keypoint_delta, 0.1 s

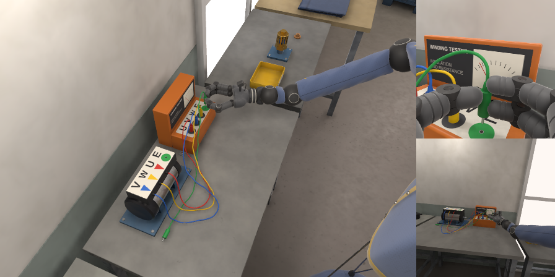R -27 958 1026, -100 0 -5, -5 0 100, 4, tips 0 -15 159, 15 10 161, -15 13 161. Camera 1099, -1 76 65, 100 2 0

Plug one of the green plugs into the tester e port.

R499505499501496505501495496t500525482i500480487m500477486
